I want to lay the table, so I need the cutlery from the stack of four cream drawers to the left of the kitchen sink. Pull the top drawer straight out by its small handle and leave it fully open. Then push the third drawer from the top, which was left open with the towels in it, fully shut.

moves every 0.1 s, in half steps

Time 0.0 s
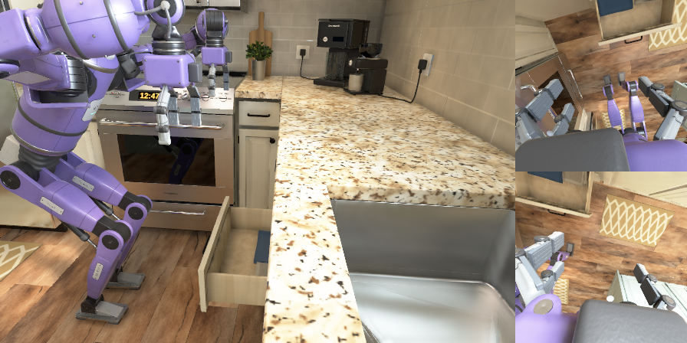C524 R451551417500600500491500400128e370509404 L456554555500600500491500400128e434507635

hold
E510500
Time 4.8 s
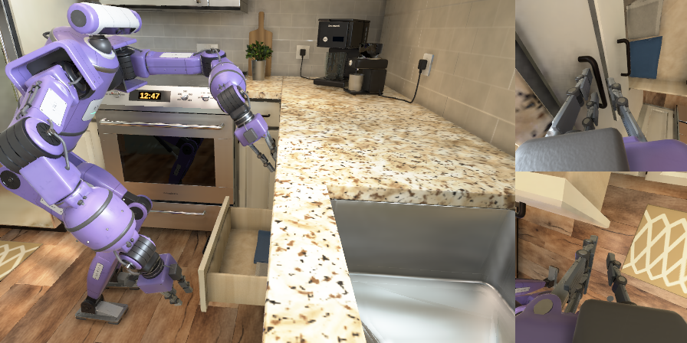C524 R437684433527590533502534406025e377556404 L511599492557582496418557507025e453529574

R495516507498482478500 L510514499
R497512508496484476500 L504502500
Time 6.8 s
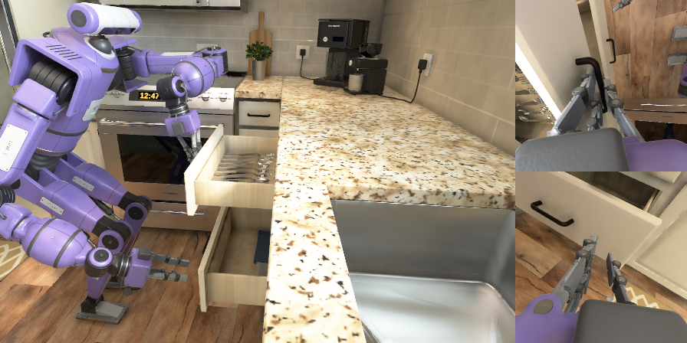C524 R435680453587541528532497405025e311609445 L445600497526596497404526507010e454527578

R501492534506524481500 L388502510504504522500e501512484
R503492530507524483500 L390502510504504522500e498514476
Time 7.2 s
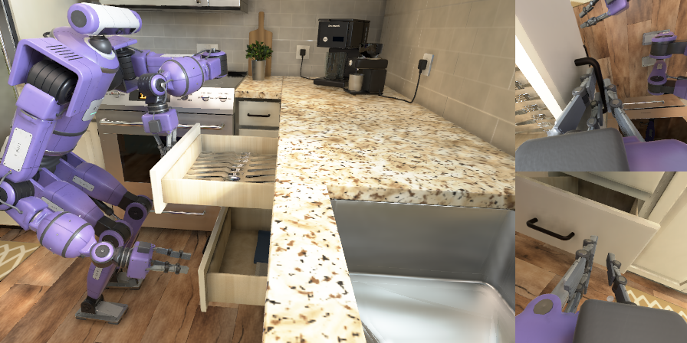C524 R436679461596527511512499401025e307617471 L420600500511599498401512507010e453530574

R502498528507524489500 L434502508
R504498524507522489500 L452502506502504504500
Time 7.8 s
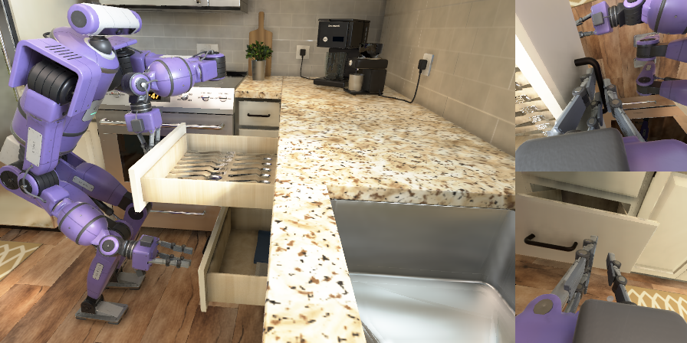C524 R436678467598518495494505400025e310620496 L408600501510600498401510508010e453531568

R500498500
hold
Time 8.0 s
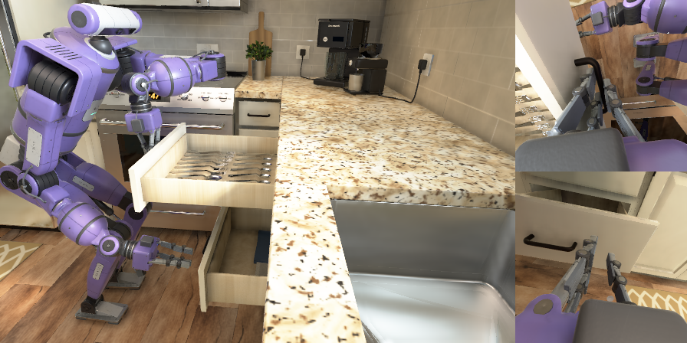C524 R436678467598518495494505400025e310620496 L408600501510600498401510508010e453531568

L492502503502502502512
hold
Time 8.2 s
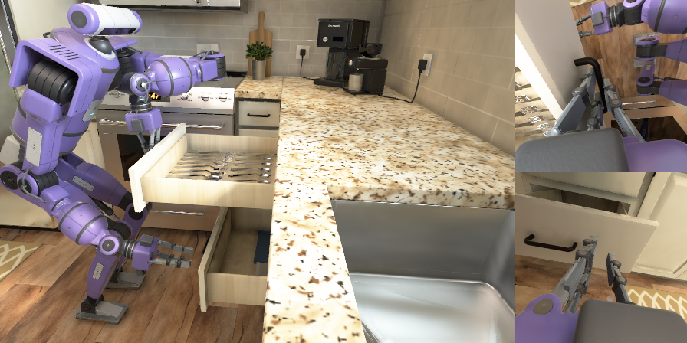C524 R436678467598518495494505400025e310620496 L408600501510600498401510507010e453531568

hold
hold
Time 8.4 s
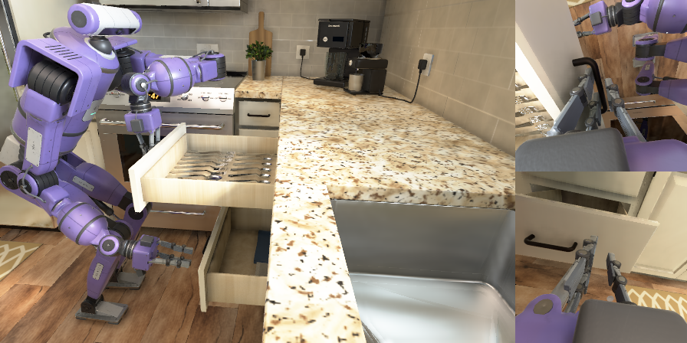C524 R436678467598518495494505400025e310620496 L407600501509600499401509508021e453531568

hold
hold
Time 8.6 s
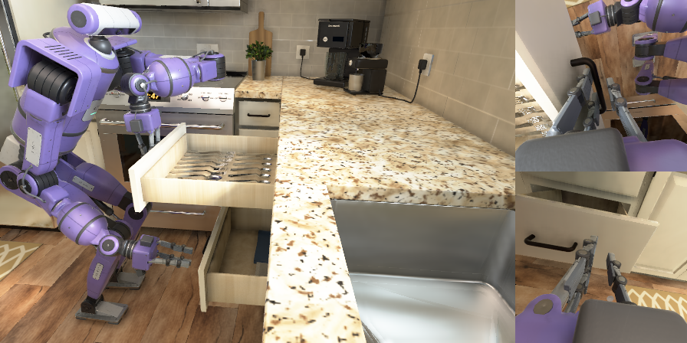C524 R436678467598518495494505400025e310620496 L407600501509600499401509508022e453531568

R504500500 L502496500500502502500
R520500498 L500480500501502506500
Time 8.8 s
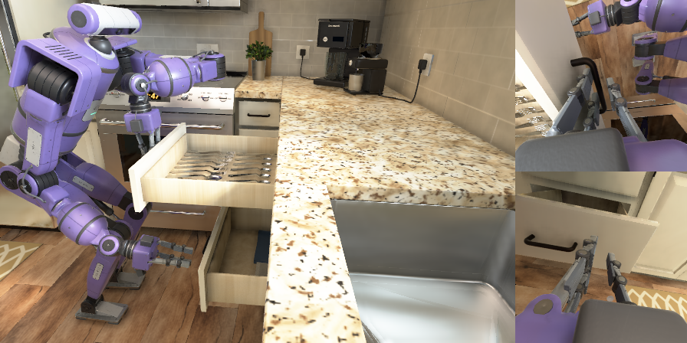C524 R436678467598518495494505400025e310620496 L407600501509600499401509509022e453531568

R538500497 L498464504501500510500
R546500494 L493446515501500516500
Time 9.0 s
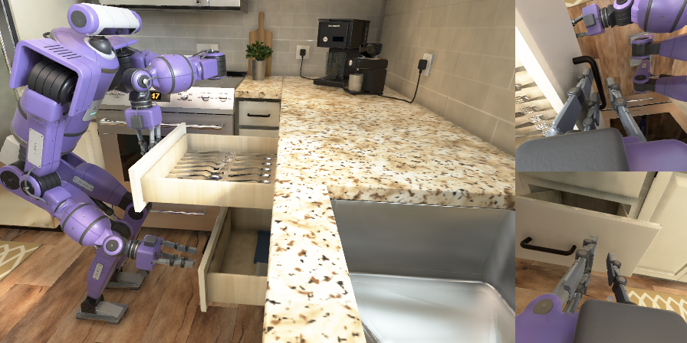C524 R439678467598518495494505400025e313622495 L407597501506600499401506509022e453529570

R548500494e535512483 L486430525502500522500
R544500496e533510483 L487420535502500522500
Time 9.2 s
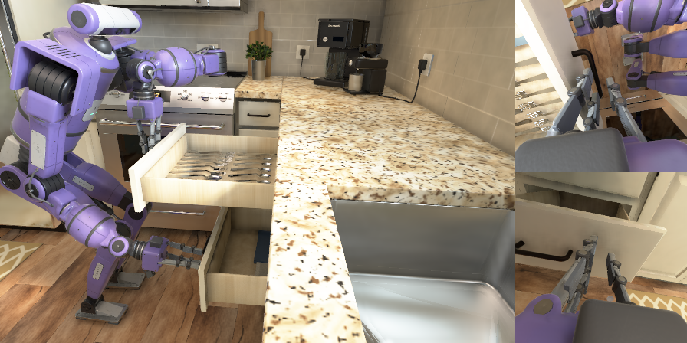C524 R444678466598518495494505400025e317623493 L406590503499600500400499509022e453527575

R544500498e533510487 L498418542504500520512
R556500495e543514484 L521426552503500514500
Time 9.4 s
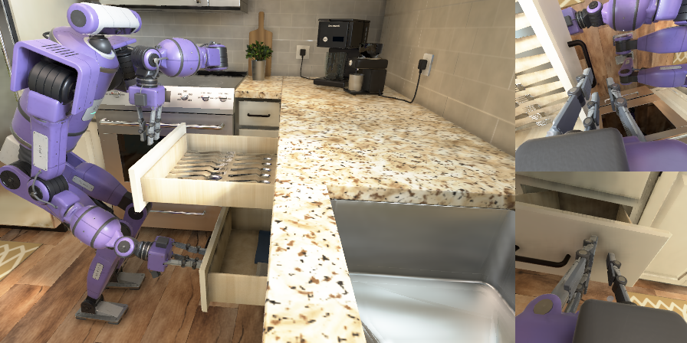C524 R450678466598518495494505400025e321624491 L404579509489599501401489509022e454523581

R574500493e559516481 L541440559501500506536
R588500492e572516480 L560460563500500498500
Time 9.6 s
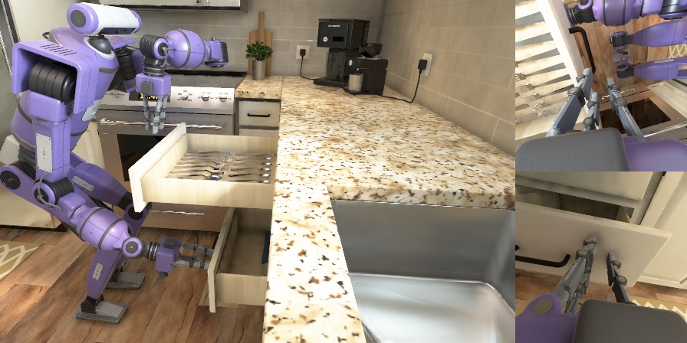C524 R458678465598518495494505400025e327626489 L409572515487599501401487509022e453520590

R594500492e580514479 L570476566501500494540
R596500492e585512480 L574484568501500492540
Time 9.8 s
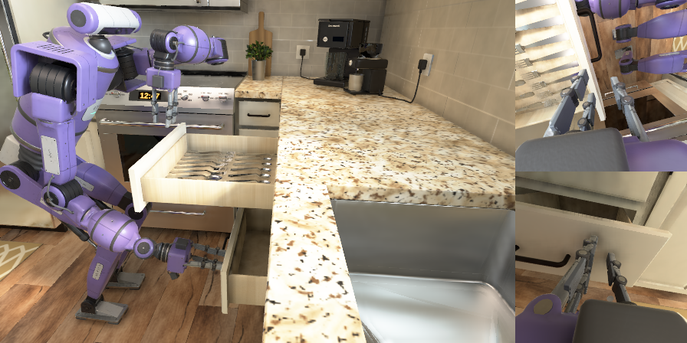C524 R468678464598518495494505400025e336628487 L416569522489599500401489509048e452519601

R596500492e589508484 L574484566501500492540
R596500492e591502486 L574484566501500490537
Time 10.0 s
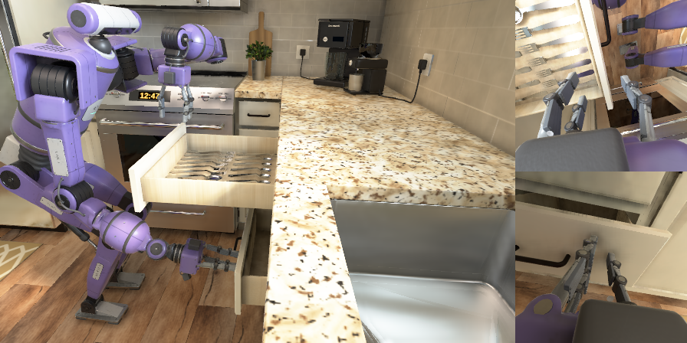C524 R476678463598518495494505400025e346629486 L423567528491600500401491509077e449519610

R596500492e595498488 L572484564501500490535
R592500492e593492490 L563486557499500492500
